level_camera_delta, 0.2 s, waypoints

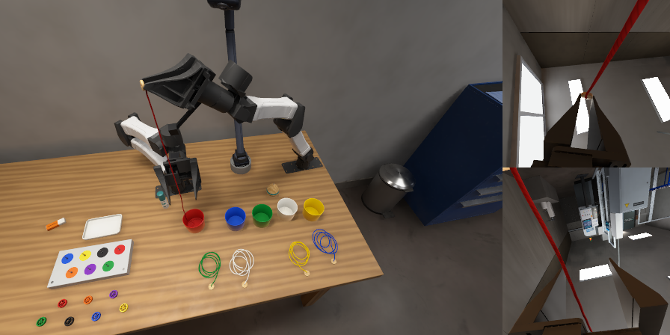R -193 599 392, 25 -4 -97, 97 0 25, 75. L -201 244 429, -62 -67 -41, 54 2 -84, 19. Camera 841, 2 75 66, 100 -3 0

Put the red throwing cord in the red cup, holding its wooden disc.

R500500500 L500500500500500500490
